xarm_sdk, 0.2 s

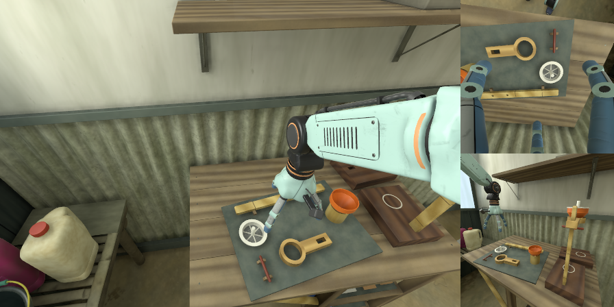R 398 174 244, 0 0 -100, 0 100 0, 142, tips 0 -82 147, 71 41 147, -71 41 147. Base. Head 16 43. Camera 52 233 738, 70 20 -68, 28 -96 0
arm.set_servo_cartesian([397.6, 174.1, 244.0, -180.0, 0.0, 180.0])
arm.set_gripper_position(850)
arm.move_thumb(0.0, -81.8, 146.7)
arm.move_index(70.7, 40.7, 146.7)
arm.move_middle(-70.7, 40.7, 146.7)
base.move(0.0, 0.0, 0.0)
head.move(16.1, 42.9)

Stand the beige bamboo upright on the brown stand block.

arm.set_servo_cartesian([397.7, 174.2, 244.0, -180.0, 0.0, 180.0])
base.move(-1.6, 17.0, 0.0)
head.move(16.1, 43.1)
